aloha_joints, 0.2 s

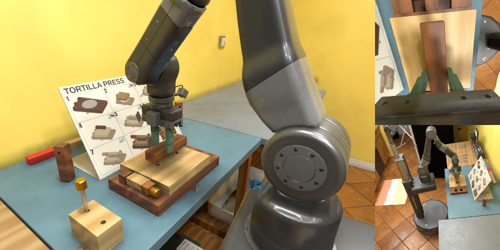R joints 8 30 108 1 42 89, 423 -114 116, 0 1 -100, -99 13 0, 39. Torso joints 503. Base. Camera 75 403 429, 43 -83 -37, -88 -47 2
[0.135, 0.524, 1.885, 0.010, 0.734, 1.558, 0.36, 0.503, 0.000, 0.000, 0.000]

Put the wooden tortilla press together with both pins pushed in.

[0.136, 0.547, 1.893, 0.010, 0.702, 1.556, 0.00, 0.503, 0.000, 0.000, 0.000]
